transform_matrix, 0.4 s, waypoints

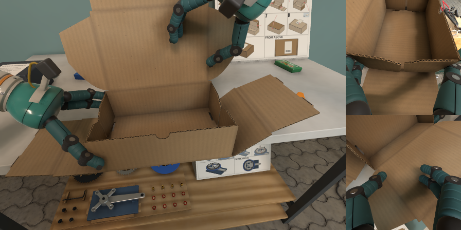R 510 -101 948, 46 38 -81, 30 79 54, 65, tips 0 -42 146, 12 41 146, -12 39 146. L 448 83 819, -2 -82 -57, -100 2 0, 126, tips 0 83 140, 12 -86 138, -12 -84 141. Base. Head -8 39. Camera 193 -12 1044, 77 -11 -63, -14 -99 0
right matrix: -0.836 0.300 0.459 0.510 0.488 0.788 0.376 -0.101 -0.249 0.538 -0.805 0.948; gripper: 0.065; thumb: 0.000 -0.042 0.146; index: 0.012 0.041 0.146; middle: -0.012 0.039 0.146
left matrix: -0.007 -1.000 -0.016 0.448 -0.567 0.017 -0.823 0.083 0.823 0.004 -0.568 0.819; gripper: 0.126; thumb: 0.000 0.083 0.140; index: 0.012 -0.086 0.138; middle: -0.012 -0.084 0.141
base: 0.000 0.000 0.000
head: -0.142 0.679

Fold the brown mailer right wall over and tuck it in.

right matrix: -0.835 0.299 0.462 0.529 0.490 0.786 0.376 -0.097 -0.251 0.540 -0.803 0.948; gripper: 0.067; middle: -0.012 0.042 0.146
left matrix: -0.012 -1.000 -0.024 0.447 -0.565 0.027 -0.825 0.082 0.825 0.004 -0.565 0.817; thumb: 0.000 0.065 0.147; index: 0.012 -0.075 0.144; middle: -0.012 -0.062 0.149
